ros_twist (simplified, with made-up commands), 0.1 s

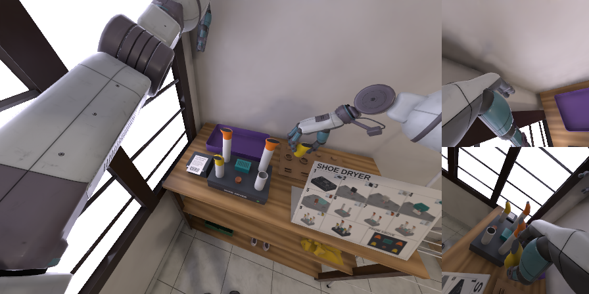R 529 -353 277, 1 -1 -100, 40 92 0, 33, tips 21 29 153, 34 82 155, 9 83 155. L 924 47 549, -26 22 -94, -96 -4 26, 119, tips 21 14 152, 30 -130 154, 6 -130 154. Base. Camera 131 -4 713, 69 -3 -72, -5 -100 0

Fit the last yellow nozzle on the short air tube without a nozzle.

right_twist: {linear: {x: -0.164, y: 0.147, z: 0.067}, angular: {x: 0.00, y: 0.00, z: 0.00}}
right_gripper: {position: 0.019}
right_thumb: {thumb_x: 0.000, thumb_y: 0.000, thumb_z: 0.000}
right_index: {index_x: 0.000, index_y: 0.000, index_z: 0.000}
right_middle: {middle_x: 0.000, middle_y: 0.000, middle_z: 0.000}
left_twist: {linear: {x: 0.000, y: 0.000, z: 0.000}, angular: {x: 0.00, y: 0.00, z: 0.00}}
left_gripper: {position: 0.119}
left_thumb: {thumb_x: 0.000, thumb_y: 0.000, thumb_z: 0.000}
left_index: {index_x: 0.000, index_y: 0.000, index_z: 0.000}
left_middle: {middle_x: 0.000, middle_y: 0.000, middle_z: 0.000}
cmd_vel: {linear: {x: 0.000, y: 0.000}, angular: {z: 0.00}}
